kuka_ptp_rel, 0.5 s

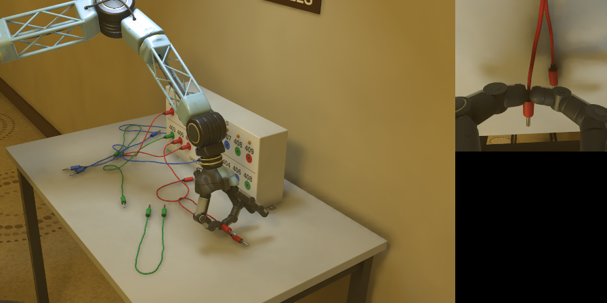R joints -3 75 -56 91 -106 -41 95, 699 -453 53, 8 -26 -96, 99 12 5, 1, tips 0 -16 158, 30 117 163, 0 8 159, -30 120 161. Torso joints 662. Base. Camera 136 -1589 888, 40 81 -43, 90 -43 3

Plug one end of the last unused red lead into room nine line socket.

PTP_REL {A1 -0.79, A2 -2.19, A3 0.26, A4 1.97, A5 0.10, A6 0.38, A7 -4.66}
GRIP(0.0)
